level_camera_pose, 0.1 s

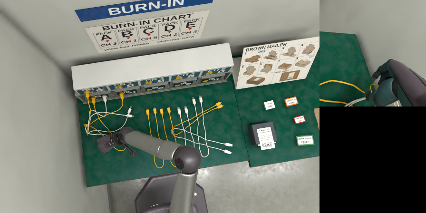R -269 1449 86, -21 94 28, -80 0 -60, 13, tips 15 27 124, 15 67 125, 7 43 74, -10 40 66, -22 39 60. Base. Camera 1581, 0 98 19, 100 0 0
R433862272479594528420500440013t500500500i500500500m500500500r500500500l500500500 B500500500

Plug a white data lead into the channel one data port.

R432865272479594527421499439013l501500499
